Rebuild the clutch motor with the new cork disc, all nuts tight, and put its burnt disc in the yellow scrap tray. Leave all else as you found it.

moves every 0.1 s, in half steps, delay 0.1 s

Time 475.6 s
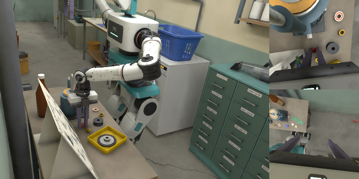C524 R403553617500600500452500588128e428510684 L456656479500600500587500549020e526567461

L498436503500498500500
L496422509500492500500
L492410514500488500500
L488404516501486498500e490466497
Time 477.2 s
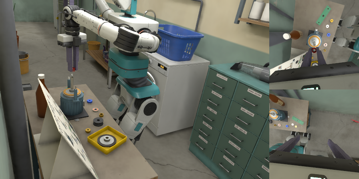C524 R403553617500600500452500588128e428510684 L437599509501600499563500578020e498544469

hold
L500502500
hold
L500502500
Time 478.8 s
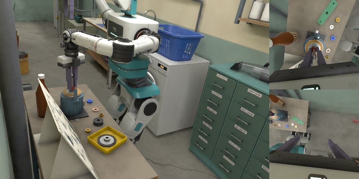C524 R403553617500600500452500588128e428510684 L435624511500600500562500579020e497556468

hold
L500502500500500500516
hold
hold
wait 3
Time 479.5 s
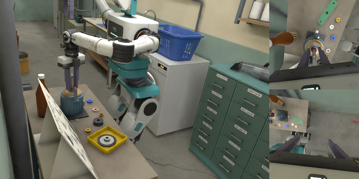C524 R403553617500600500452500588128e428510684 L435625511500600500562500579036e497556468

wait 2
L500472500e503482500
L500442500e500466503
L500416500e503462502
L502402501500500500512e500456507
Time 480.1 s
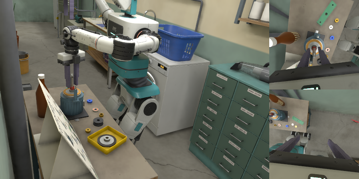C524 R403553616500600500452500588128e428510684 L435618511500600500562500579036e497552468

L510398503500498500500e505452506
L525410506500496500500
L552466513501490498500
L575528520501482498500
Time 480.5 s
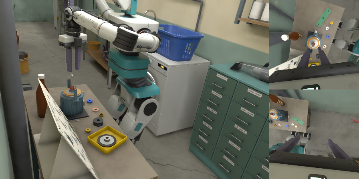C524 R403553617500600500452500588128e428510684 L438597511499600500560501580037e499543469

L575568520500480500500
L564586517500480500500
L551594515501480498500e529532487
L541598512501482498500
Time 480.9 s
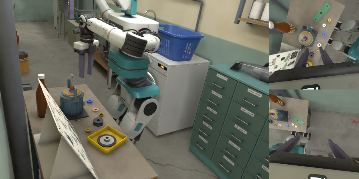C524 R404553617500600500452500588128e428510684 L453609515499600500549501587048e508549464

L535602510501482498500
L531604508501482498500
L529602508500482500500
L524598508500484500500
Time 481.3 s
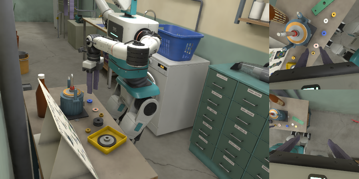C524 R403553617500600500452500588128e428510684 L461631518500600500536500593048e512558462

L516584505500490500500
L509566501500494500500
L504538501
Le501498498
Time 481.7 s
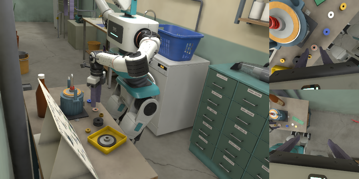C524 R403553617500600500452500588128e428510684 L465651519501600500527500596048e512568463

hold
hold
L497516500
L496532499
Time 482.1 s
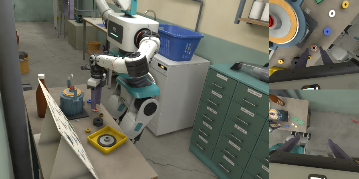C524 R403553617500600500452500588128e428510684 L465652519500600500527500596048e512568463

L498534499
L500526500
L502514501
L500504500
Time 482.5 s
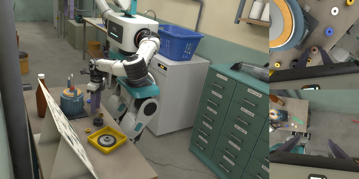C524 R403553617500600500452500588128e428510684 L465659519500600500527500596048e511571463

hold
L500500500500500500460
L500500500500500500460
L500500500500500500460
hold
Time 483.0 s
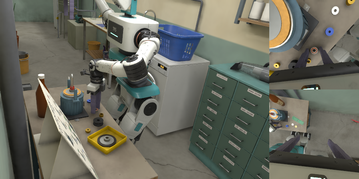C524 R403553617500600500452500588128e428510684 L465659519500600500527500596046e511571463

L500500500500500500464
hold
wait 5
L500484500
L498466499
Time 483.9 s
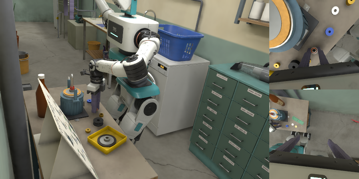C524 R403553617500600500452500588128e428510684 L465659519500600500527500596031e511571463

L496446495500502500500
L494430491500508500500
L490414480500514500500
L484404471500520500500e516448495
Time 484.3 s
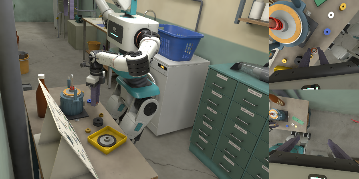C524 R403553617500600500452500588128e428510684 L464645517500600500531500595031e513566462

Re500494500 L481402469500524500500e514448498
L478402469498526499500
L472404470498528499500
L463404476500528500500
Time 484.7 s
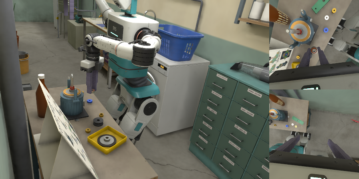C524 R403553617500600500452500588128e428509684 L459621510500600500551500586031e517553462

L452408485500528500500
L439416492500528500500
L425430505500528500500e434462526
L421446514500528500500
